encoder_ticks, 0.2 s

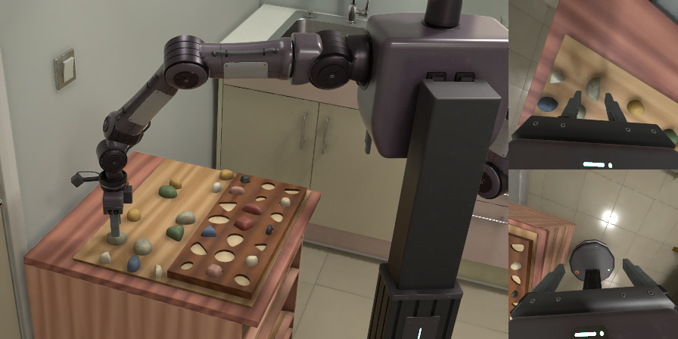R joints -1 1 -31 115 0 -114 30, 373 -44 983, 0 0 -100, 0 -100 0, 110. L joints 16 91 -78 64 -31 24 -13, 189 704 860, 0 0 -100, 100 1 0, 44. Torso joints 867. Base. Camera -1308 551 1915, 85 -11 -51, -10 -99 5
2033,2058,1698,3359,2051,756,2395,110,2227,3083,1166,2775,1695,2320,1903,44,867,0,0,2048

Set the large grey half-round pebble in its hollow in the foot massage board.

2034,2058,1698,3358,2051,755,2395,110,2225,3061,1166,2751,1697,2320,1898,44,867,0,0,2048
